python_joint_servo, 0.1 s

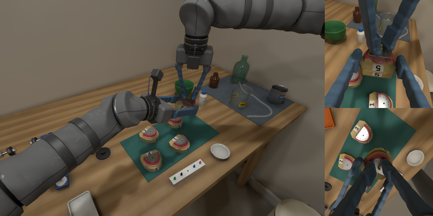R joints 93 8 -90 78 -124 111 64, 553 36 192, 1 0 -100, -51 -86 0, 12. L joints 54 54 -70 111 -88 29 -42, 545 55 163, 35 -85 -39, -93 -37 0, 67. Camera 141 283 508, 74 -27 -62, -34 -94 0
right.servo_j([1.618, 0.148, -1.567, 1.365, -2.167, 1.942, 1.122])
right.gripper.move(0.012)
left.servo_j([0.941, 0.939, -1.223, 1.942, -1.544, 0.503, -0.735])
left.gripper.move(0.067)

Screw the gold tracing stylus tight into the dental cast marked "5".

right.servo_j([1.664, 0.148, -1.634, 1.366, -2.074, 1.870, 0.535])
left.servo_j([0.941, 0.940, -1.222, 1.942, -1.543, 0.502, -0.735])
left.gripper.move(0.057)
